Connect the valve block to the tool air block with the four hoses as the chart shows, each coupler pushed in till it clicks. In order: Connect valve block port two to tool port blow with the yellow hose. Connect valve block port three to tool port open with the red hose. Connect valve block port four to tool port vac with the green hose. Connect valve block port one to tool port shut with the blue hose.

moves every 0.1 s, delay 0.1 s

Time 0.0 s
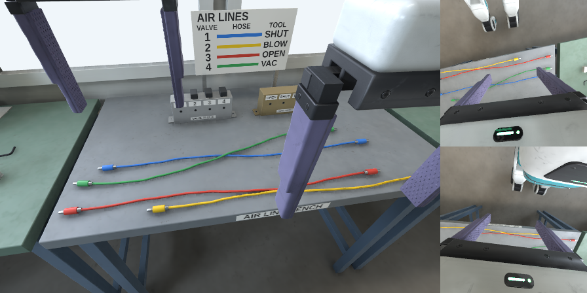C542 R532548281500600500400500491128e601477253 L467541317500600500400500491128e407496277 E495542

hold
R500497500 L500497500
R500491500e500491500 L500491500e500491500
R500483500e500482500 L500482500e500482500
R500477500e500478500 L500476500e500478500
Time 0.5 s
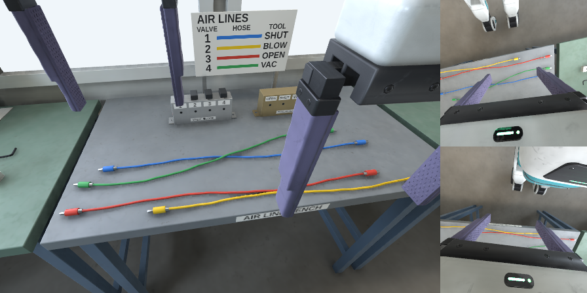C542 R532547281500600500400500491128e601479253 L467541317500600500400500491128e407497277 E495542

R500475500e500478499 L500475500e501478500
R500476500e500479499 L500477500e501478500
R500480500e500480500 L500480500e500479500
R500486500e500481501 L500486500e498482500
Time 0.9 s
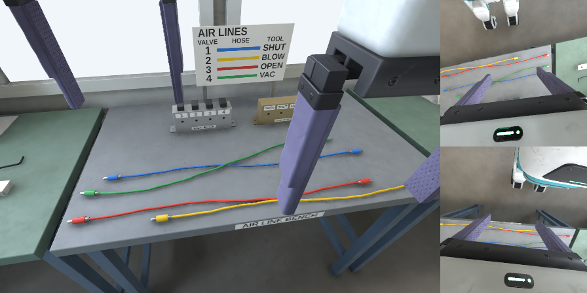C542 R532546281500600500400500491128e601478253 L467539317500600500400500491128e408497277 E495542

R500494500e500488501 Le498490501
hold
hold
hold
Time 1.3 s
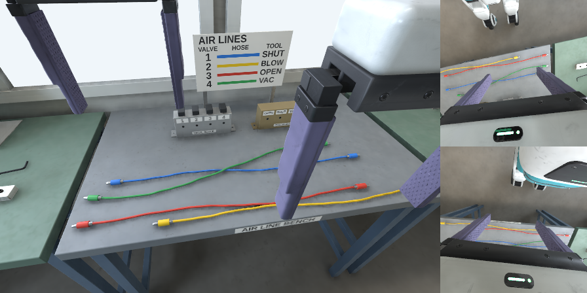C542 R532548281500600500400500491128e601477253 L467541317500600500400500491128e407496277 E495542

hold
B500500499
B500500492
B500500480
B500500467
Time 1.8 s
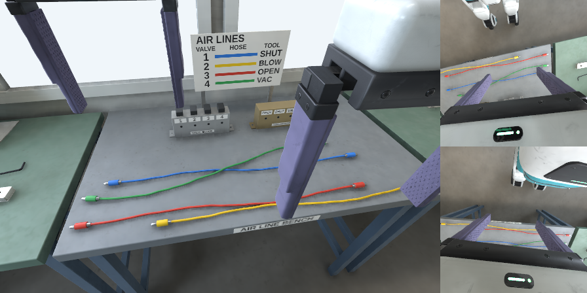C542 R532548281500600500400500491128e601477254 L467541317500600500400500491128e407496276 E495542

B500500455
R501500500 L501500500 B500500445
B500500437
L501500500 B500500431
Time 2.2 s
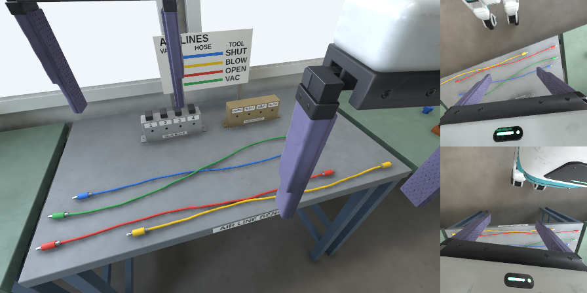C542 R532548281500600500400500491128e600477255 L467541317500600500400500491128e406496275 E495542

R501500499 L501499500 B500500427
B500500425
B500500426
L500500500 B500500429
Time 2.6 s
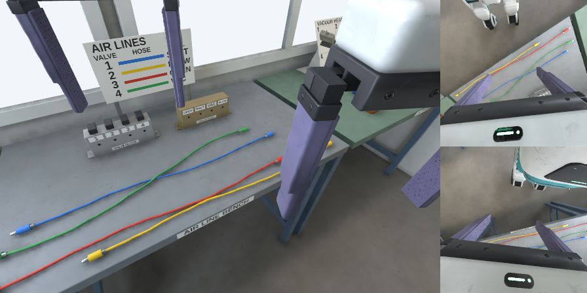C542 R532548281500600500400500491128e602478253 L467541317500600500400500491128e408496277 E495542

B500500435
B500500444
R499500500 B500500454
B500500465
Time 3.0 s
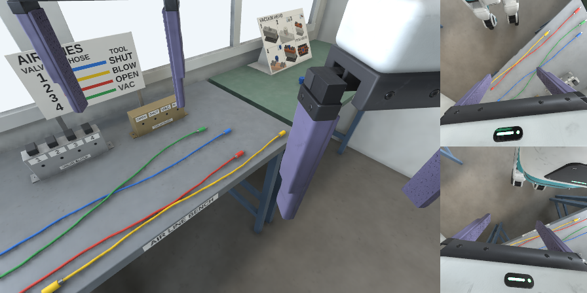C542 R532548281500600500400500491128e601478253 L467541317500600500400500491128e408496277 E495542

L499500500 B500500477
B501500490
R499500501 L498500500 B507500498
R499500501 B519500501
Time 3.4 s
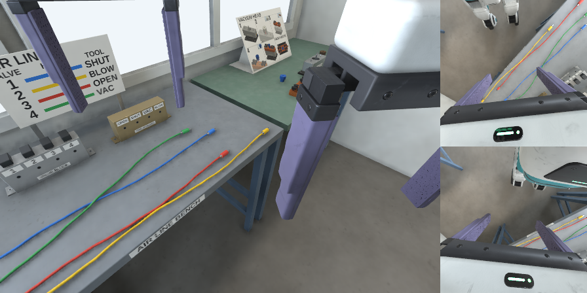C542 R532548281500600500400500491128e601478253 L467541317500600500400500491128e408496277 E495542

B534500501
B547500500
B555500500
L500501501 B558500500
